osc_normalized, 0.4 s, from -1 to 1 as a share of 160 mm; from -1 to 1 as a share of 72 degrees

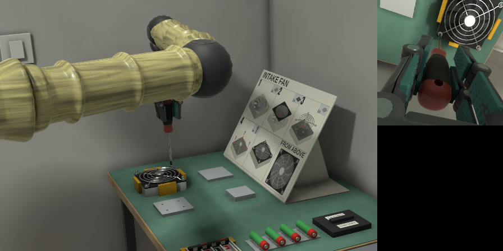R 799 219 199, 1 1 -100, -97 26 0, 31. Base. Camera -109 -1119 631, 57 78 -28, 80 -60 -6

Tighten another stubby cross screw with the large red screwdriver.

[-0.016, 0.008, -0.001, 0.000, 0.004, -0.544, 1.00, 0.000, 0.000, 0.000]
